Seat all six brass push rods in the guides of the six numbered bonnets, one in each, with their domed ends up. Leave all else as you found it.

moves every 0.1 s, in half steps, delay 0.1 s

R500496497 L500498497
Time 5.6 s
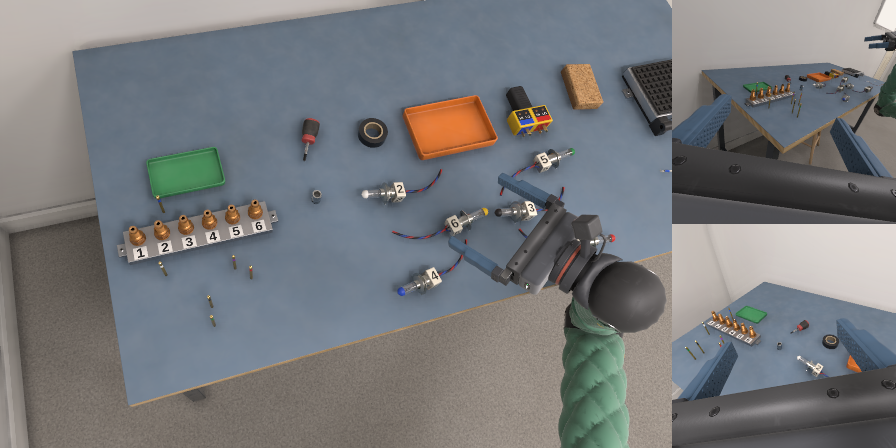C566 R573673334429529564562481577110e670766316 L415691235545507589589506455110e420759087

Re514492498
Re533484492
Re546476489
R502496496e548474487
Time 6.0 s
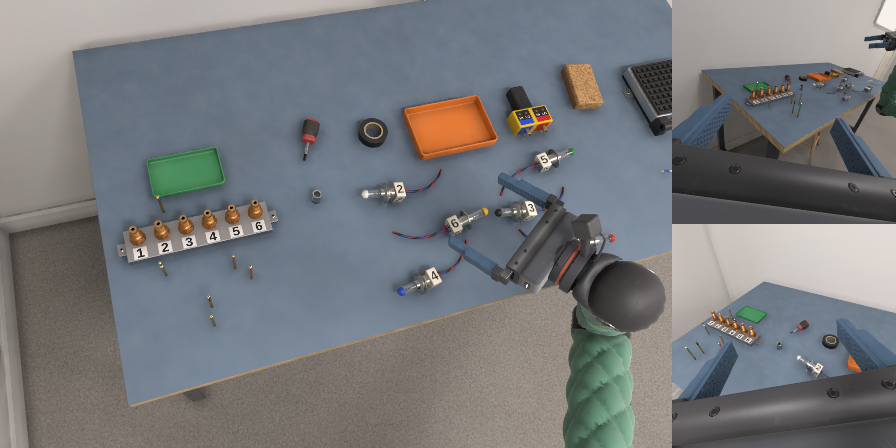C566 R573673334429529564562481577110e673765315 L415691235545507589589505455110e420759087

Re545474487
Re543472489
Re542472487
Re539472487
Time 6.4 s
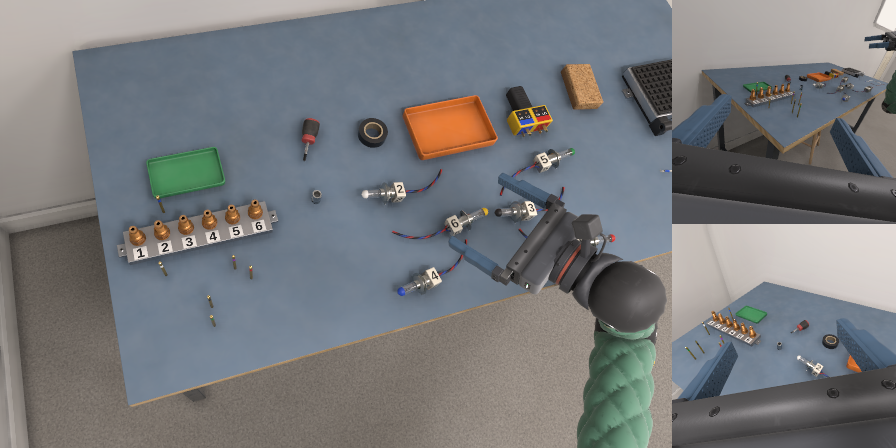C566 R573673334429529564562481577110e683759312 L415691235545507589589506455110e420759087

Re538470488
Re536472490
Re535470488
Re530472489
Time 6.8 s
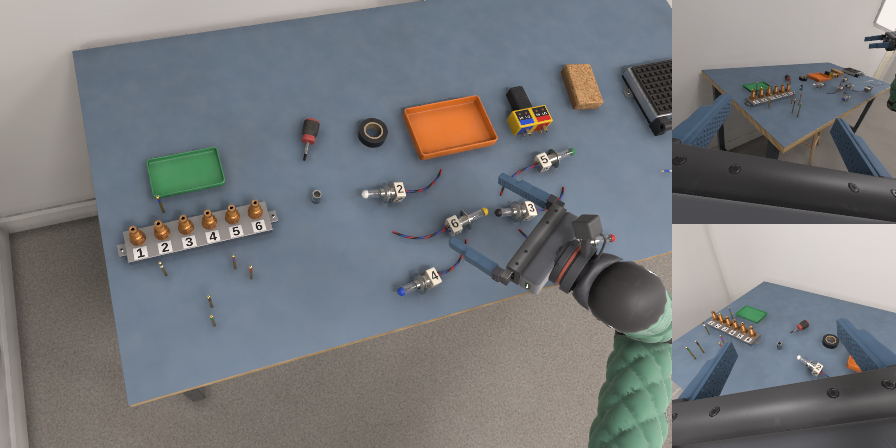C566 R573673334429529564562481577110e690754309 L415691235545507589589506455110e420760087

hold
hold
hold
R472504493497494497493
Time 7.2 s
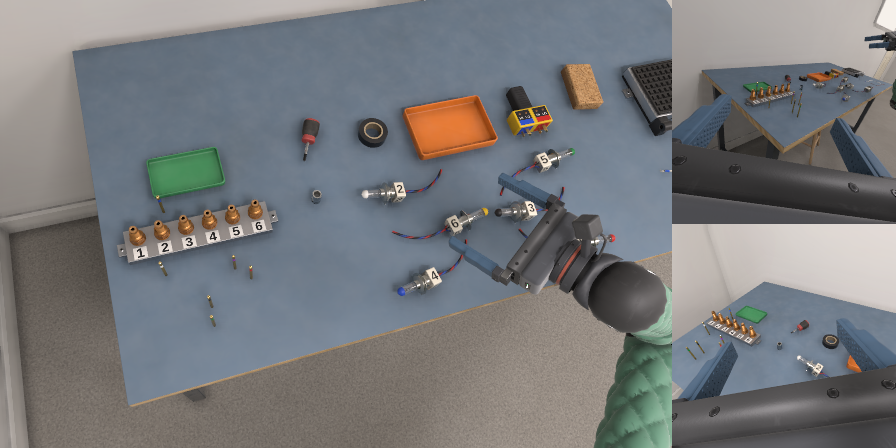C566 R573673334429529564561481577110e694751308 L415691235545507589589505455110e420759087

R443512486493488492480
R416520480492482488500
R402526477491478487478e502396536
R395532475488476486500
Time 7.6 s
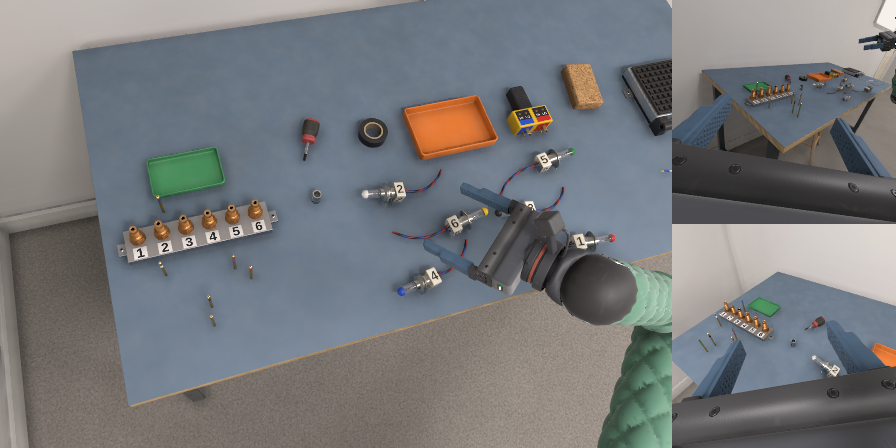C566 R560677332425537555552481583080e694742312 L415691235545507589589505455110e420759087

R397534471488476486488
R400538471488476486500
R399542469489476488488
R400548468488474489500
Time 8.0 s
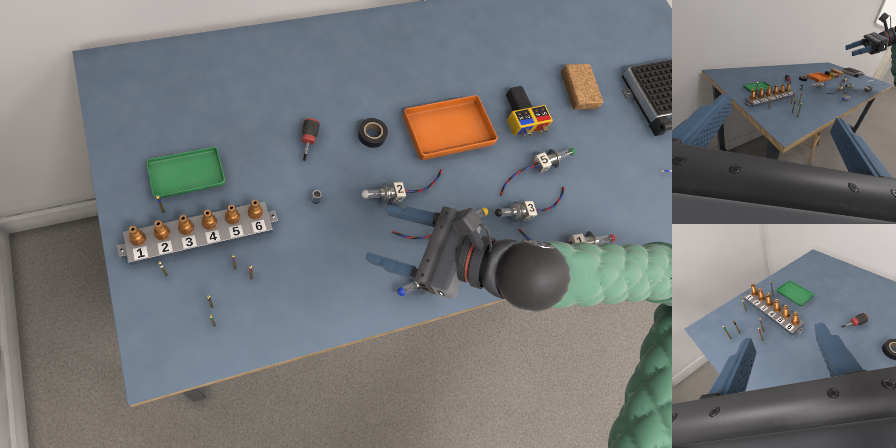C566 R537685327422549538536485592056e693717320 L415691235545507589589506455110e420759087

R404548467488474489487
R408550469488474489500
R409554466489474488488e433360524
R412558463488474489500
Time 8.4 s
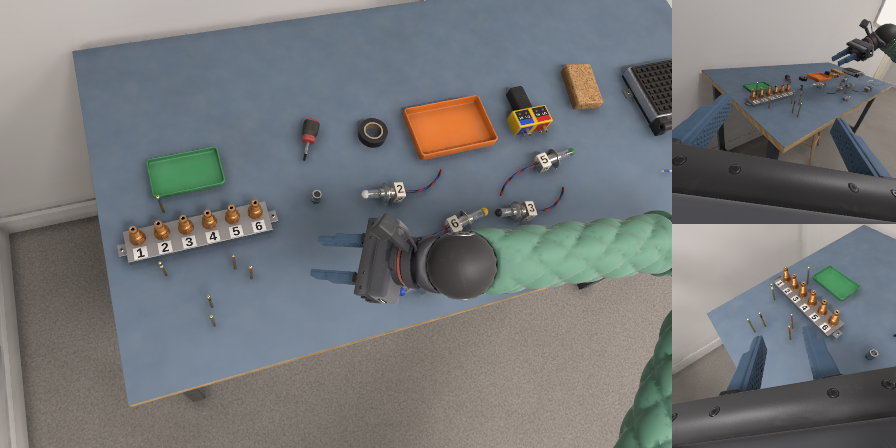C566 R517697321421558519517491598031e686688325 L415691235545507589589506455110e420759087

R414562463488476489495
R416564465489478491500
R417566464492480494500 L502496496
R421568465
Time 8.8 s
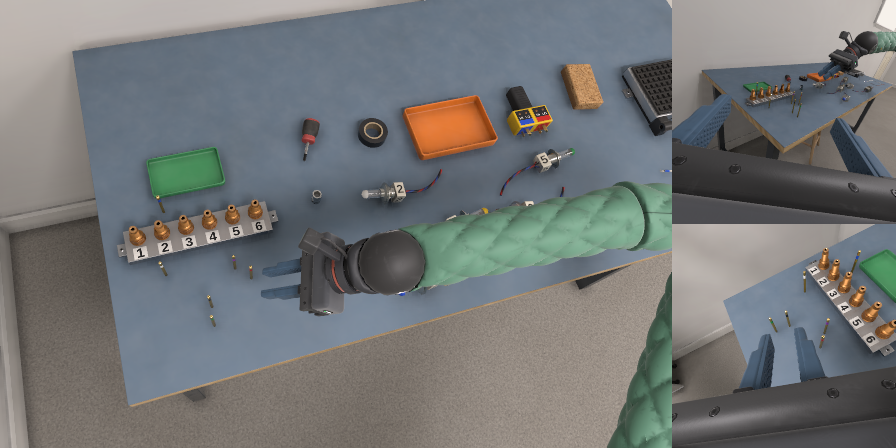C566 R498711314424565501500498600024e667664329 L415691235545507589589505455110e420759087

R427568468e382450521
R441556472500498500500e398470518
R459538480
R479518489
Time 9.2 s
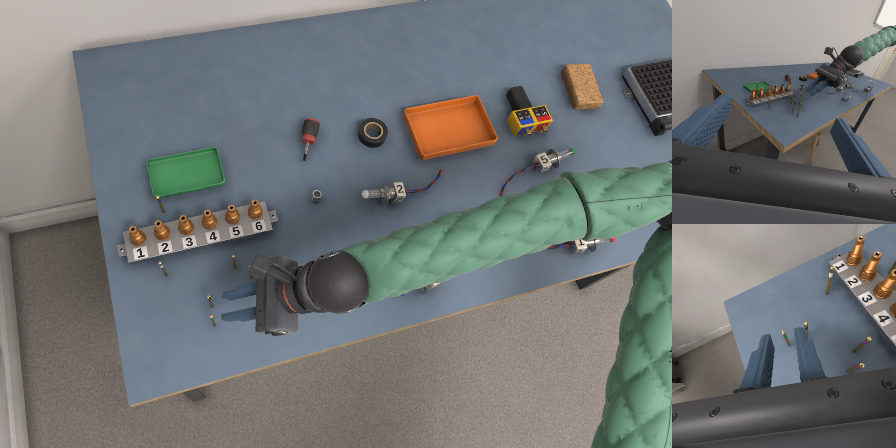C566 R484725308425566497496500600024e646653333 L415691235545507589589505455110e420759087

R495504494
hold
hold
hold
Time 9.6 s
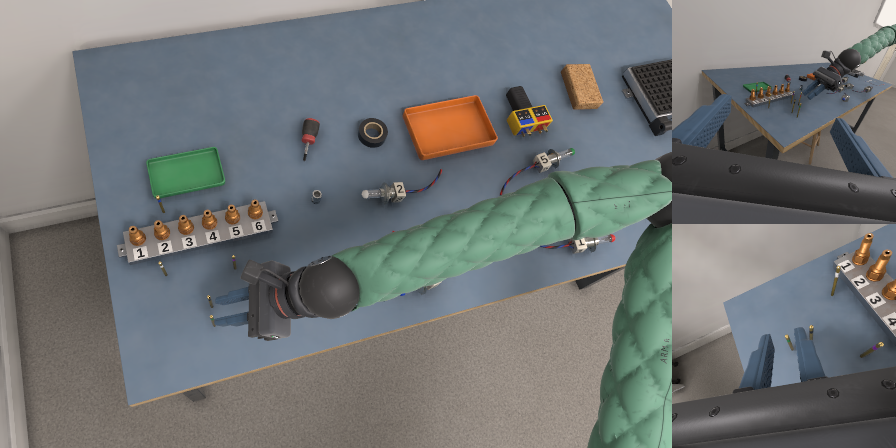C566 R482727307425566497496500600024e642653334 L415691234545507589589506455110e420759087

hold
hold
R504494499
hold
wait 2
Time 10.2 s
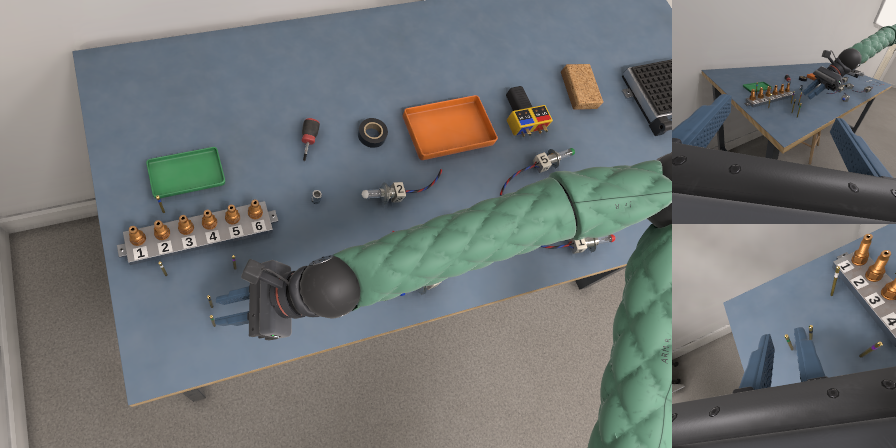C566 R482726307425566497496500600024e642653333 L415691234545507589589505455110e420759087

R487520498500500500496
R473542497
R473548497
R482536497
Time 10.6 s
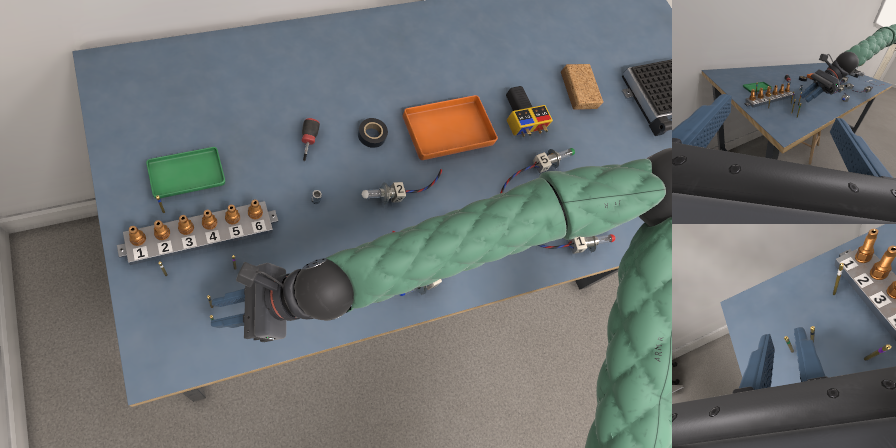C566 R479731307425566497496500600020e637653335 L415691234545507589589506455110e420759087

R490524498
R496514498
R499508498
hold
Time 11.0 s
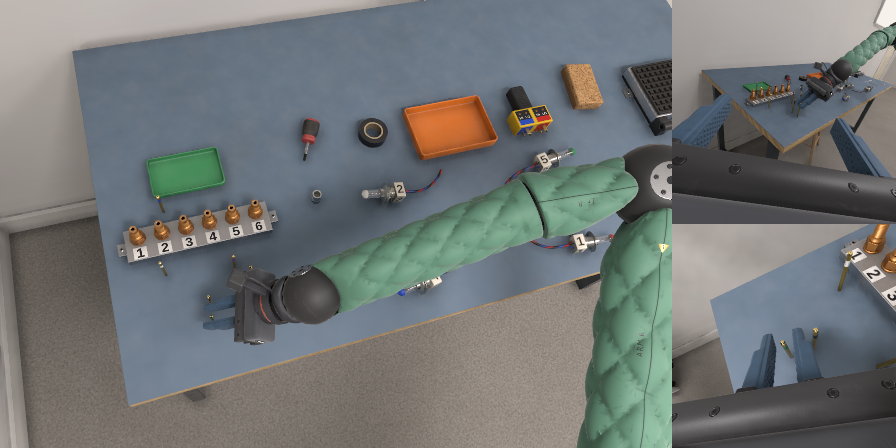C566 R476737307425566497496500600020e633656337 L415691234545507589589506455110e420759087

hold
R502496499500500500480
hold
hold
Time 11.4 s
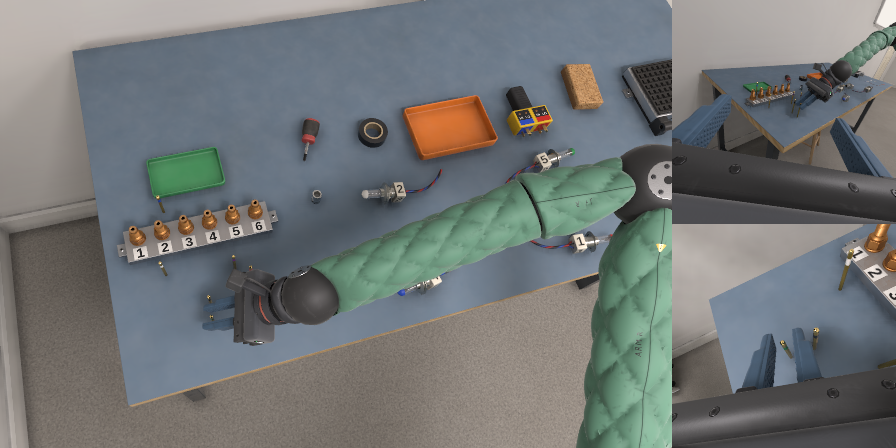C566 R476738307425566497496500600018e632656337 L415691234545507589589505455110e420759087

hold
R500498497
hold
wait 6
R500476497500502500500
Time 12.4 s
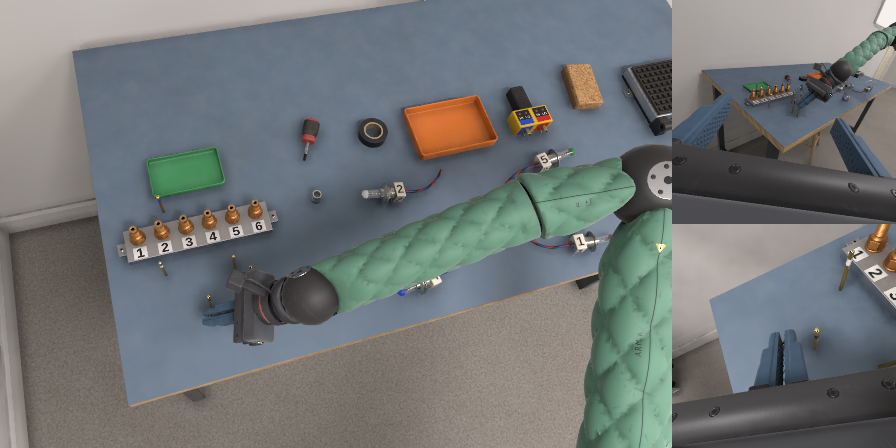C566 R476738307425566497496500600004e632656337 L415691234545507589589505455110e420759087

R498450501500504500500
R491422511500512500500
R480410520500520500500
R467410535500526500500
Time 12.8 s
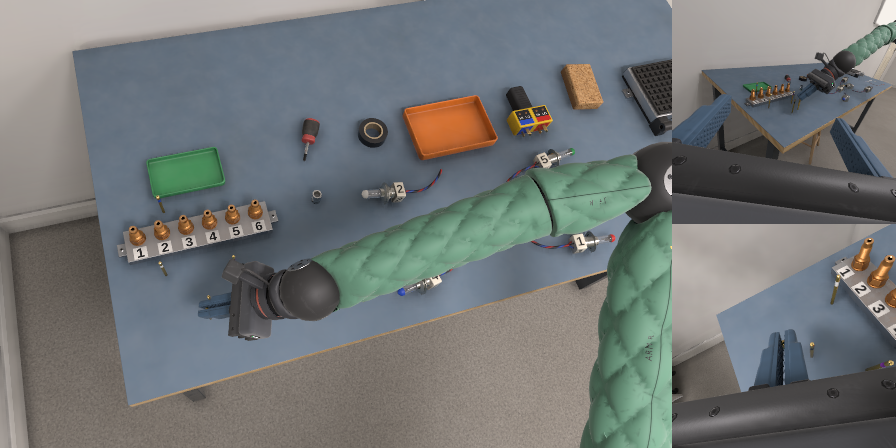C566 R474726309425566502502500600004e634651335 L415691234545507589589506455110e420759087

R454418548500530500500
R444430557501532502500
R438446565503534500500
R433460572502536499500
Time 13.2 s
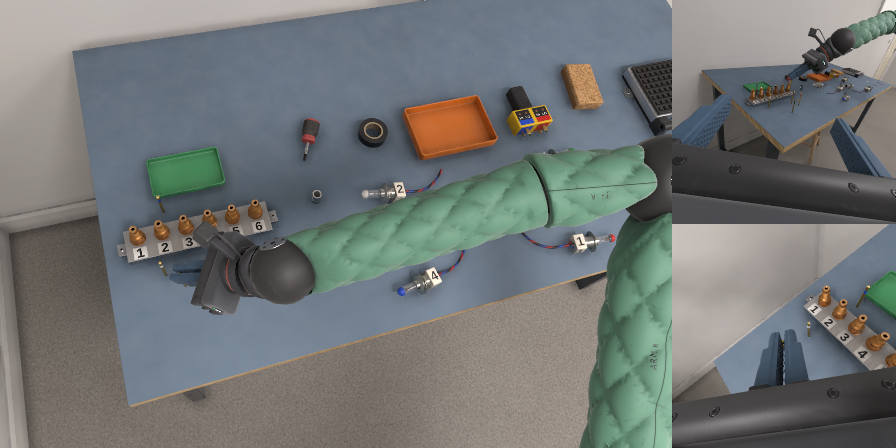C566 R464711320427566518524500597004e627642331 L415691234545507589589505455110e420759087

R430472575500536500500
R429488576501536502500e396490493
R430508575501532502500
R439530567501528502500
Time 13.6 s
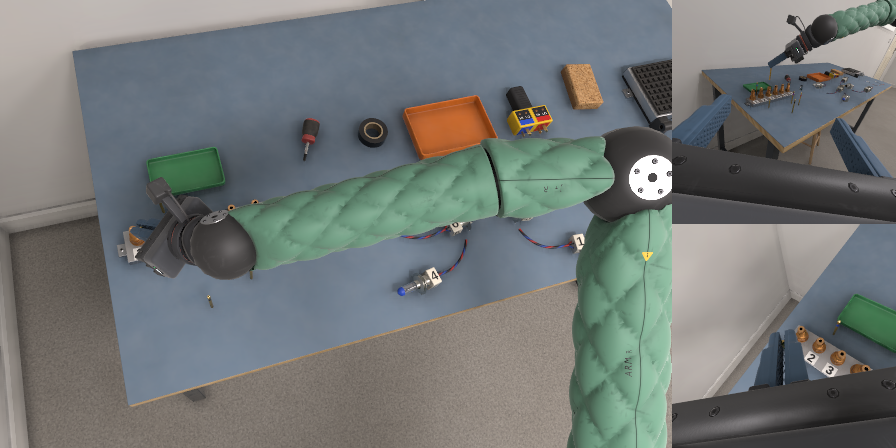C566 R449706336434566536548500588004e609635328 L415691234545507589589505455110e420759087

R450548555501524502500
R469552535501518502500
R489546518500510500500
R498534507
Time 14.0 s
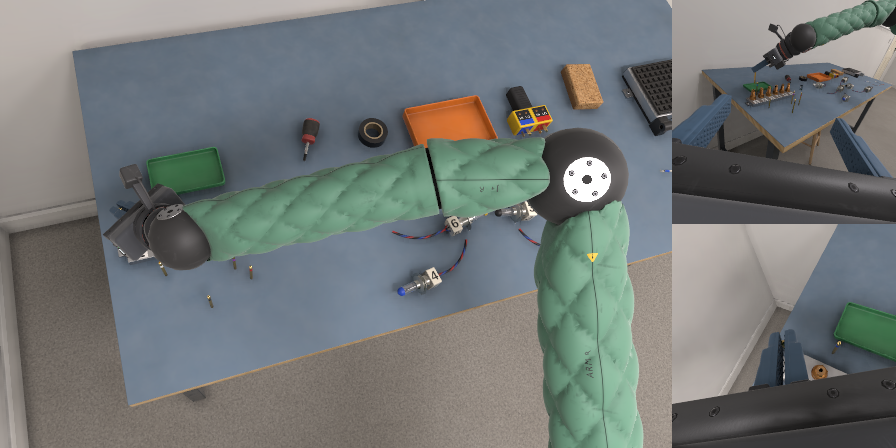C566 R439716346440566546561500579004e593637328 L415691234545507589589505455110e420759087

R501524502
R503512500
hold
hold
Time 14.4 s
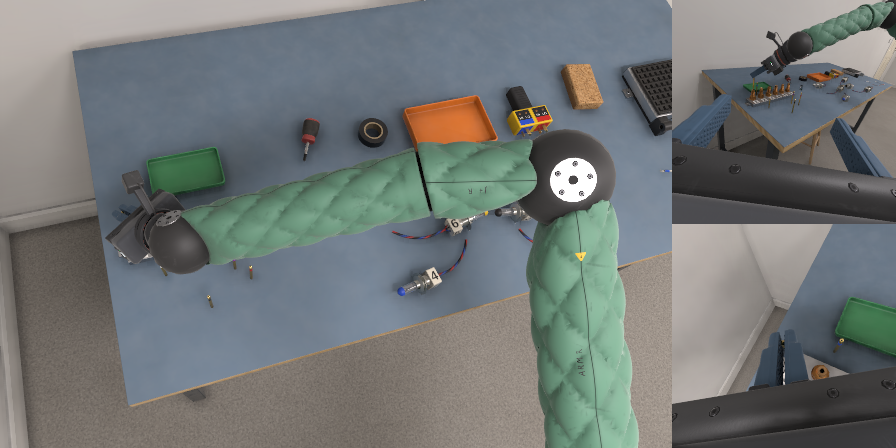C566 R439721347441566546562500579004e591640329 L415691234545507589589505455110e420759087

hold
R503498500
hold
R504498502
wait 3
R502500499
R502502499
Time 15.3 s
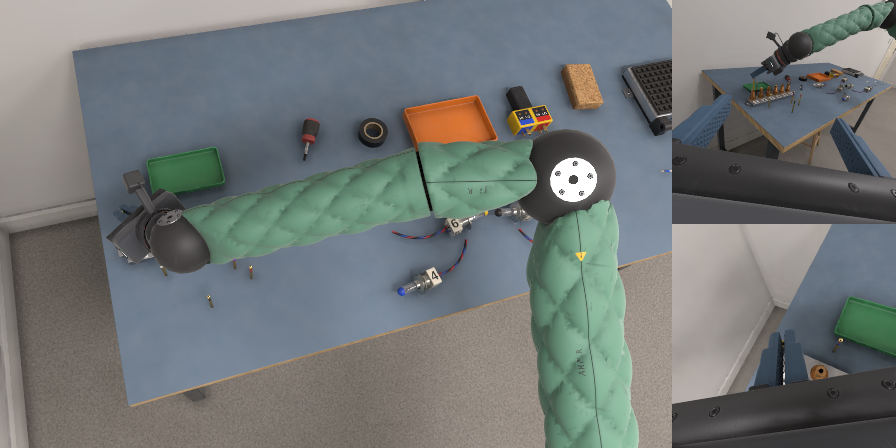C566 R439721347441566546562500579004e591640329 L415691234545507589589505455110e420759087

R503504500
R503506500
R503508500
R503508500
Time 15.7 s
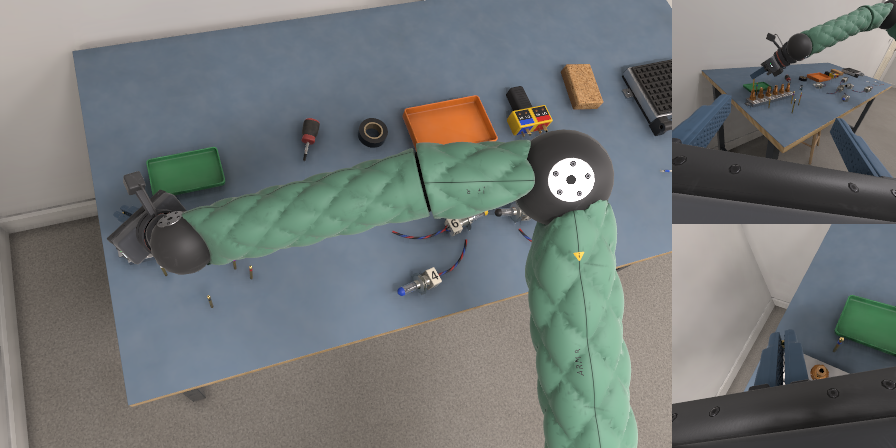C566 R439723347441566546562500579004e591641329 L415691234545507589589505455110e420759087

R503504500
hold
hold
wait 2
R502496499
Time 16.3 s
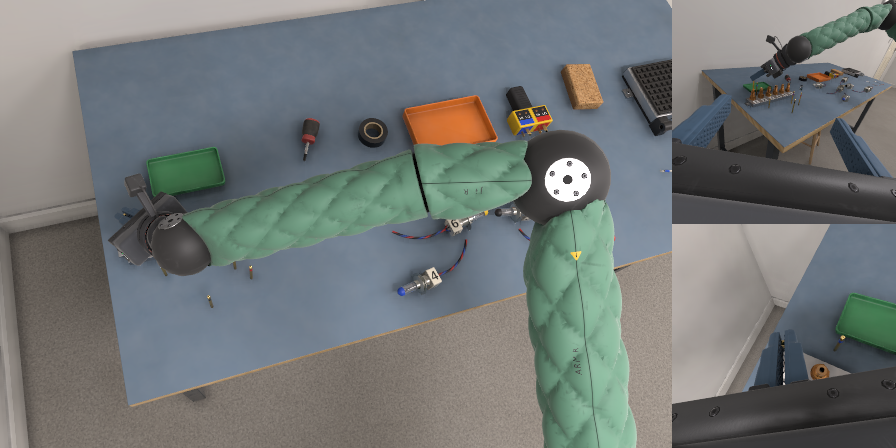C566 R439724347441566546562500579004e590641330 L415691234545507589589505455110e420759087

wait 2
R503510500501500502500
R503526500
R503536500
R502536499
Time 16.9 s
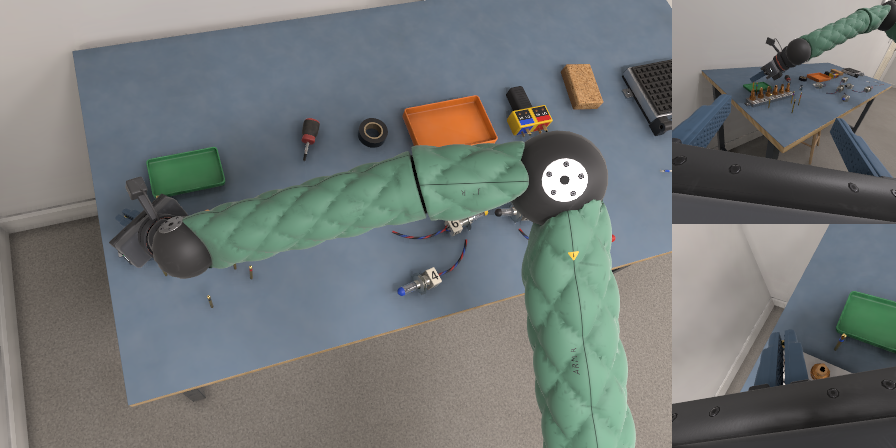C566 R439727347441565547562500579004e589643330 L415691234545507589589506455110e420759087

R502528499
R504520499
R503508500
hold
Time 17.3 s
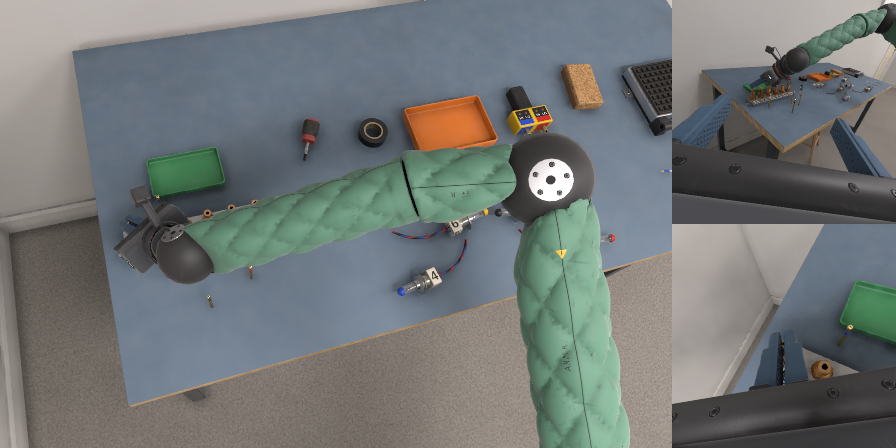C566 R439733347440565547562500579004e588646331 L415691234545507589589505455110e420759087

hold
hold
R502498499500500500520
hold
hold
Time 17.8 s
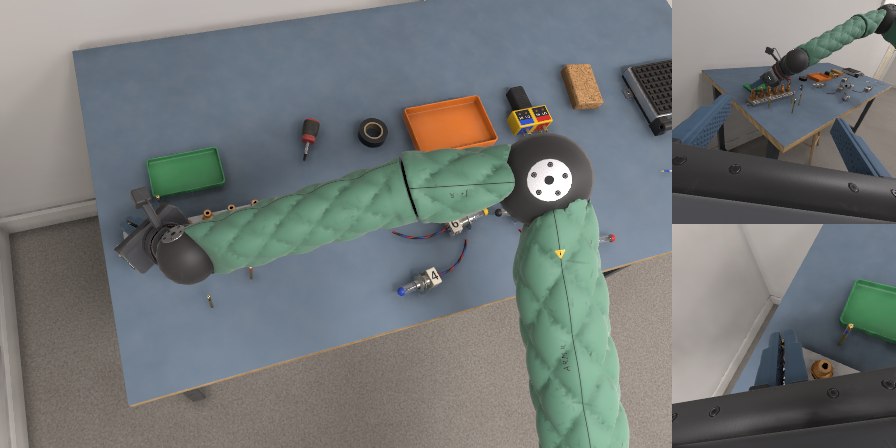C566 R439734347441565547562500579004e588646331 L415691234545507589589505455110e420759087

hold
R504494499
R510474494500498500500
R518452487500494500500
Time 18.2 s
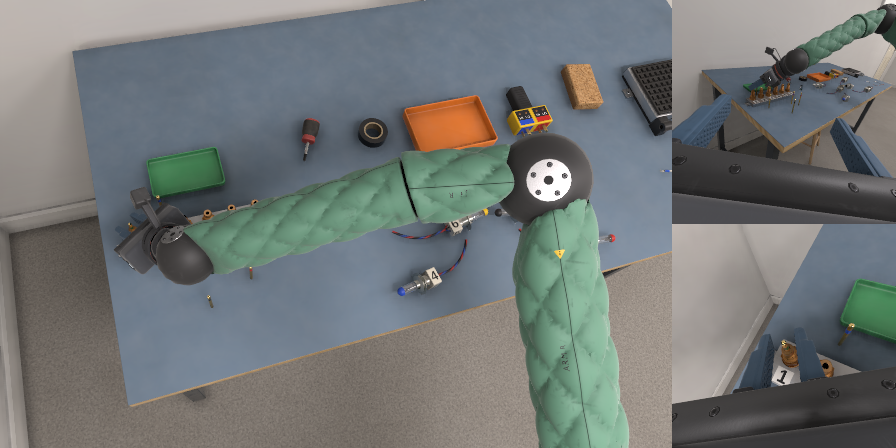C566 R439734347441566547562500579024e588646331 L415691234545507589589505455110e420759087

R530444474500482500500
R541456464500470500500
R545474460500464500500
R547490459500464500500
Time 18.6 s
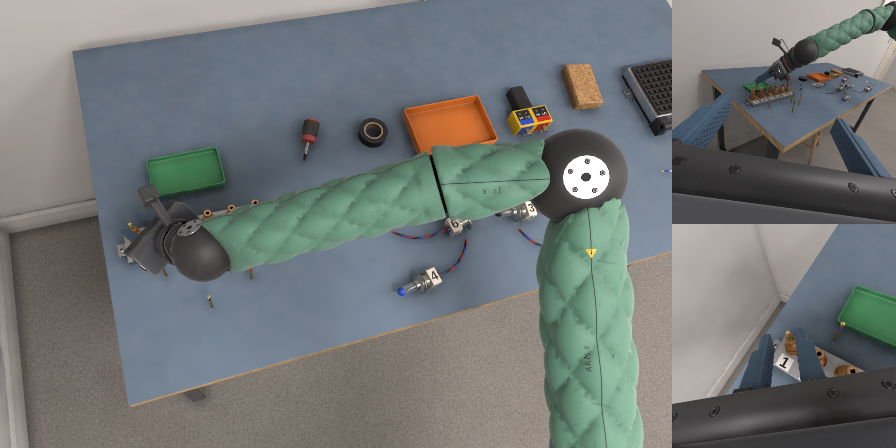C566 R444724341435566539551499586024e598641331 L415691234545507589589506455110e420759087

R547504456498464501500 L501498502
R547512456498466501500e547518512
R541520464500474500500
R530522474500484500500
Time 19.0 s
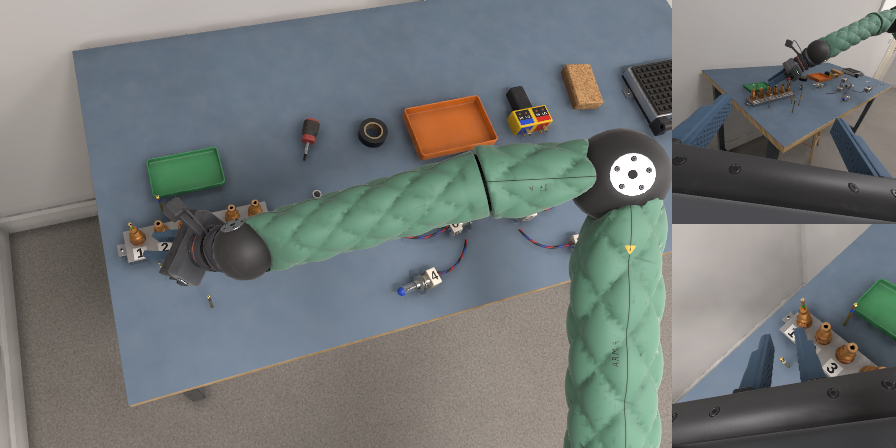C566 R454725332427565521528500596024e612643333 L415691234545507589589505455110e420759087

R517516485500492500500
hold
hold
hold
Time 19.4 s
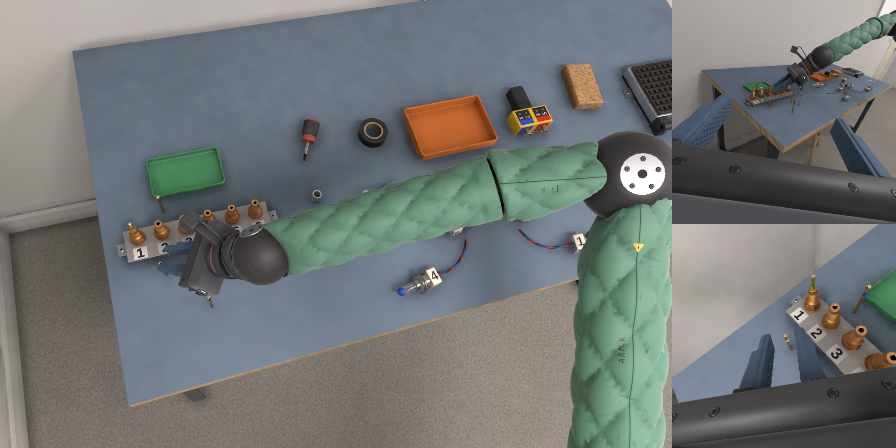C566 R458728329426565516520499598024e616645334 L415691235545507589589505455110e420759087

hold
hold
R500496497
hold
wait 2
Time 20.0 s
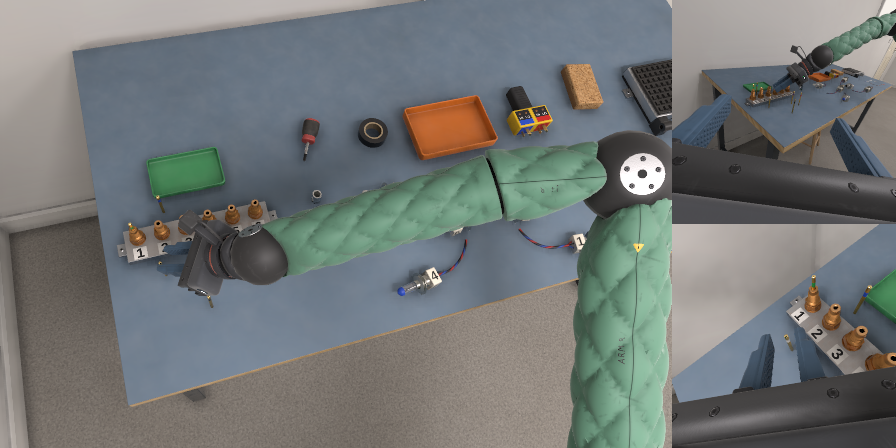C566 R458728329426565516520499598024e616645334 L415691234545507589589505455110e420759087

R490516501500500500496
R479536503
R477540504
R484530503
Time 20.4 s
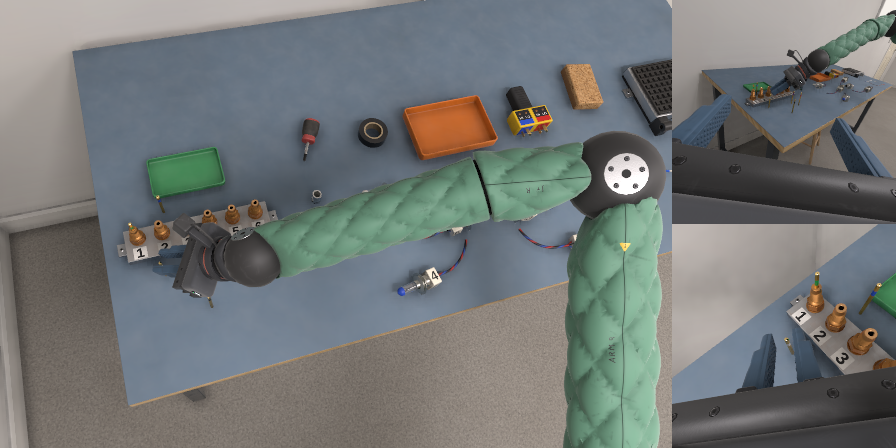C566 R454733329426565516520499598020e612647335 L415691234545507589589505455110e420759087

R492518499
R496512498
hold
R500500500
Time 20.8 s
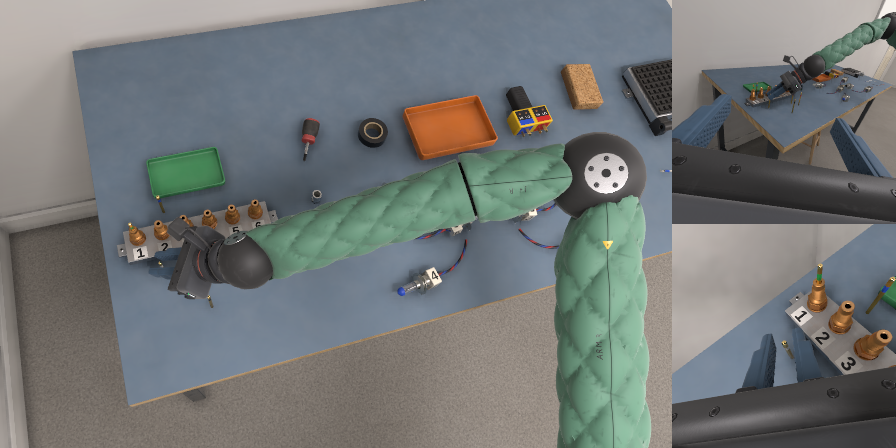C566 R452738330426565516520499598020e609650336 L415691234545507589589506455110e420759087

hold
R502498499500500500480
hold
hold
hold
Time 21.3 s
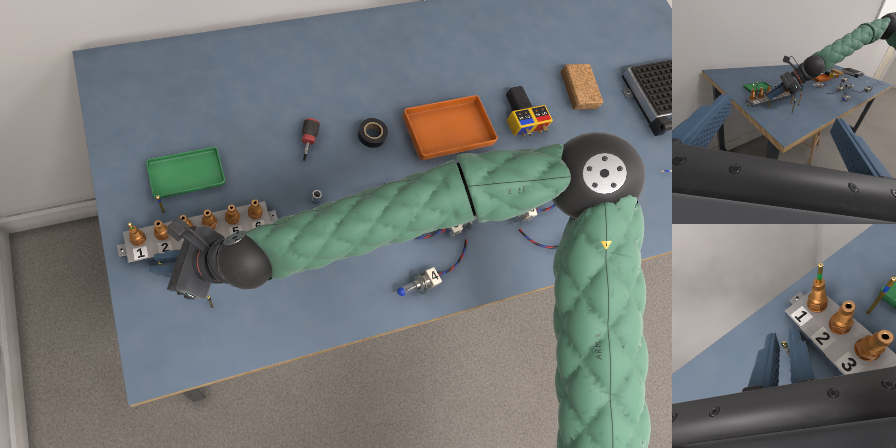C566 R452738330426565516520499598005e609651336 L415691234545507589589505455110e420759087

hold
hold
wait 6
R504478502500504500500
R502456506500510500500
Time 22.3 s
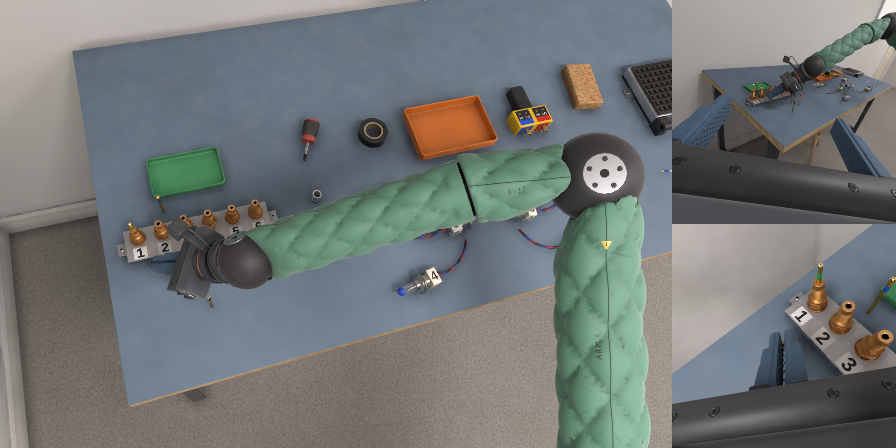C566 R452738330426565516520499598004e609651336 L415691234545507589589505455110e420759087

R501436513500520500500
R499434523500528500500
R496436535500532500500
R494446545500534500500
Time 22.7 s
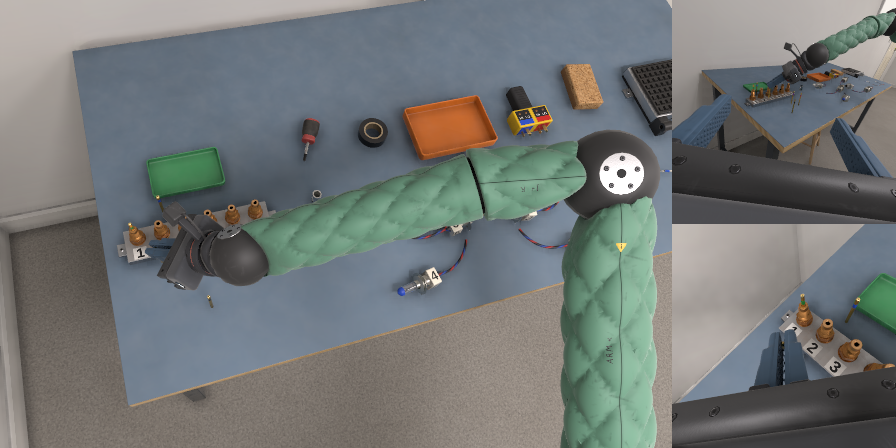C566 R452725334429565527536500593004e610646334 L415691234545507589589506455110e420759087

R492456555500534500500
R493468559500532500500
R494488551502526499500
R496506538503518500500
